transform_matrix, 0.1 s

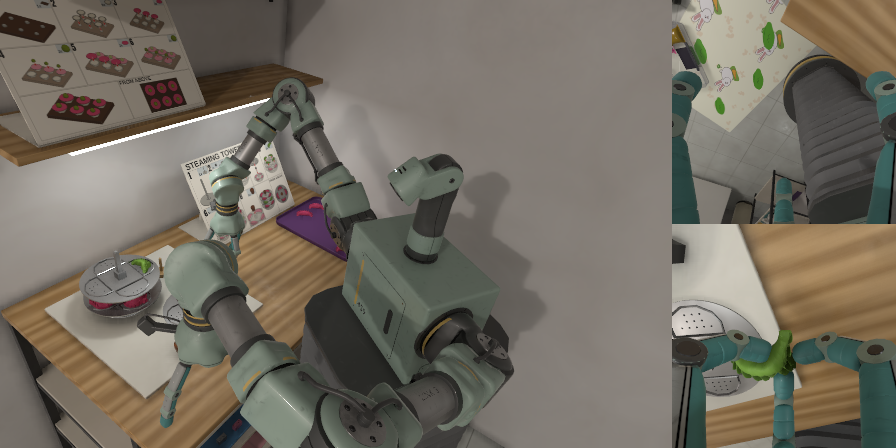R 286 -495 929, -1 -2 -100, -95 32 0, 19, tips 0 -20 133, 14 9 133, -14 8 132. L 450 49 1105, 0 0 -100, 0 -100 0, 142, tips 0 82 147, 71 -41 147, -71 -41 147. Base. Camera 522 495 1721, -43 -72 -55, -89 43 13
right matrix: -0.316 -0.949 -0.009 0.286 -0.948 0.316 -0.019 -0.495 0.021 0.002 -1.000 0.929; gripper: 0.019; thumb: 0.000 -0.020 0.133; index: 0.014 0.009 0.133; middle: -0.014 0.008 0.132
left matrix: 1.000 0.000 -0.002 0.450 0.000 -1.000 0.001 0.049 -0.002 -0.001 -1.000 1.105; gripper: 0.142; thumb: 0.000 0.082 0.147; index: 0.071 -0.041 0.147; middle: -0.071 -0.041 0.147
base: 0.000 0.000 0.000

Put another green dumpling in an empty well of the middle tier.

right matrix: -0.417 -0.909 0.004 0.370 -0.909 0.417 -0.010 -0.466 0.007 -0.008 -1.000 0.939; gripper: 0.018; thumb: 0.000 -0.019 0.133; index: 0.013 0.008 0.132; middle: -0.013 0.007 0.132
left matrix: 1.000 0.000 -0.003 0.450 0.000 -1.000 0.001 0.049 -0.003 -0.001 -1.000 1.105
